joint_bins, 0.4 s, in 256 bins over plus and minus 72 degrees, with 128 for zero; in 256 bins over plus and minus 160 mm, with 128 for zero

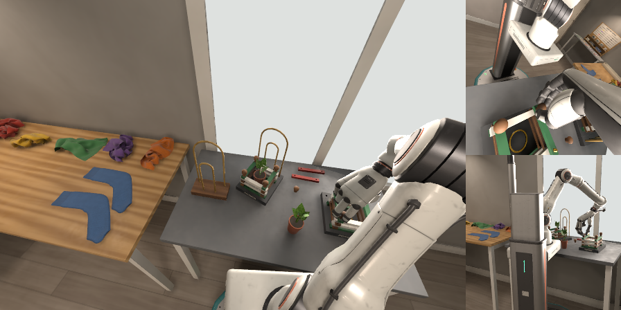R joints 41 26 100 -25 110 160, 380 -255 145, -2 1 -100, -50 87 1, 15, tips 22 51 176, 34 84 177, 8 89 178, -15 60 79, -31 59 72. Torso joints 502. Base. Camera 22 159 792, 71 3 -70, 4 -100 0

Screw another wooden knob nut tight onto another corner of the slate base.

128 128 128 127 128 126 31 127 114 132 129 135 130 128 136 131 128 127 128 128 128 128 128 128 128 128
